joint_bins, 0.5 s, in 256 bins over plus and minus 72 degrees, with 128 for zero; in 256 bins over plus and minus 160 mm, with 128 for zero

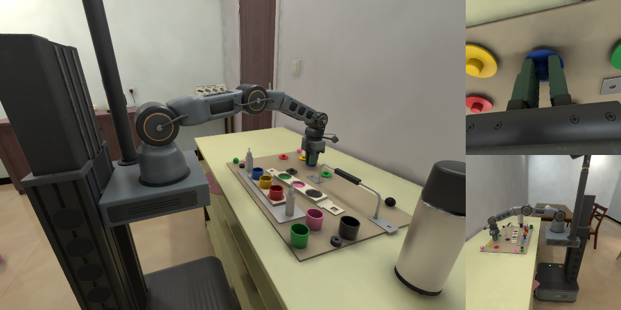R joints -8 76 39 0 65 8, 686 85 792, 0 0 -100, -1 -100 0, 15. Torso joints 486. Base. Camera 90 -632 1181, 28 89 -37, 95 -31 -4

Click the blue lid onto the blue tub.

128 84 190 128 110 128 24 128 128 128 128
